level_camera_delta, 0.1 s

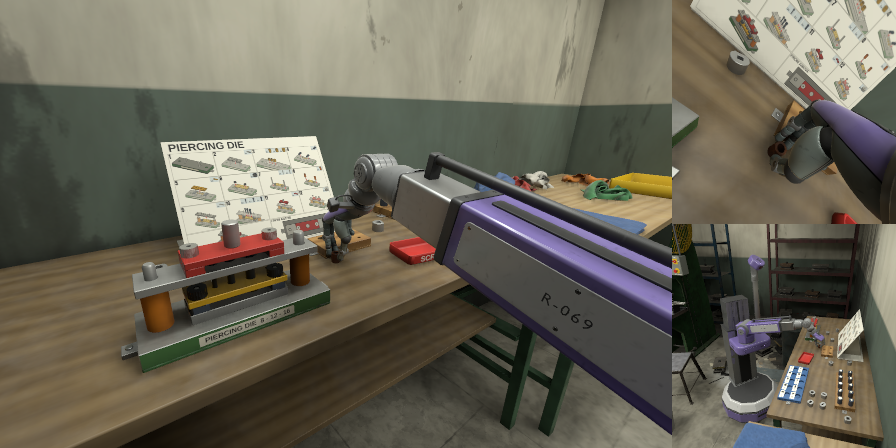R 0 299 666, 0 100 0, -56 0 83, 18, tips 15 29 122, 23 64 123, 6 60 121, -9 31 78, -18 32 70. Base. Camera 323, 0 33 95, 100 0 0

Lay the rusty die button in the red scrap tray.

R500501500499500500496t500506498i500498499m500501500r500500498l500500501 B500500500
